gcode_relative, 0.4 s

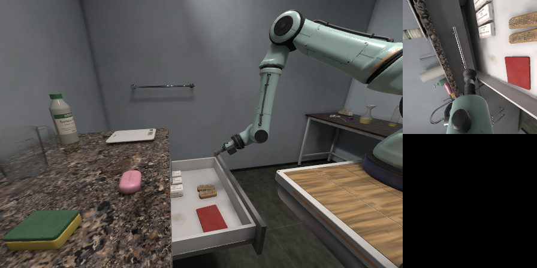R 670 308 254, 18 84 -52, 0 -52 -85, 40. Camera 43 502 587, 92 -18 -34, -20 -98 -1

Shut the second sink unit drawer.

G91 G1 X22.1 Y-83.9 Z-37.3 A16.2 B1.1 C4.3 S40.0
